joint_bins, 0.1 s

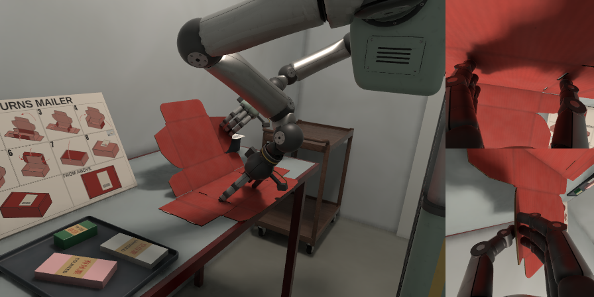R joints 70 64 -102 106 -16 5 5, 561 -167 142, 40 67 -62, -58 71 40, 0, tips 0 -11 146, 23 4 144, 0 5 146, -23 6 146. L joints 74 8 -129 115 -64 -69 107, 398 34 24, 61 -11 -79, 7 99 -9, 126, tips 0 76 145, 23 -74 147, 0 -74 147, -23 -74 147. Torso joints 818. Base. Camera -17 865 407, 48 -83 -28, -86 -51 6

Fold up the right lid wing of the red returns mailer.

128 128 128 128 128 128 128 0 128 123 130 128 130 128 128 130 129 128 129 128 128 128 128 128 128 128 128 255 128 128 128 128 128 128 128 128 128 128 128 128 128 128 128 128
